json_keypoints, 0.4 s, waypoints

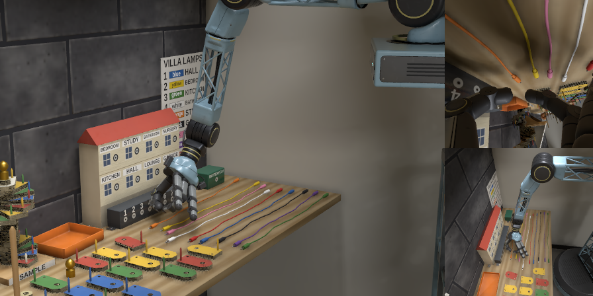R 755 -121 47, 34 56 -75, -73 66 16, 19, tips 0 -22 158, 30 123 159, 0 20 160, -30 123 159. Base. Camera 234 1792 709, 17 -96 -23, -98 -17 0
{"arm": {"points": [714.5, -188.1, 137.0, 769.7, -133.6, 43.4, 741.3, -107.8, 49.7], "thumb": [0.0, -22.1, 157.7], "index": [30.3, 122.8, 158.7], "middle": [0.0, 20.0, 160.0], "ring": [-30.3, 122.8, 158.8]}, "base": [0.0, 0.0, 0.000]}

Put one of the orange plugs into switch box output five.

{"arm": {"points": [729.2, -174.5, 103.9, 781.5, -117.5, 10.1, 752.8, -92.3, 17.5], "thumb": [0.0, -22.2, 157.6], "index": [30.3, 125.4, 156.3], "middle": [0.0, 20.1, 160.0], "ring": [-30.3, 125.3, 156.3]}, "base": [0.2, 0.0, 0.000]}
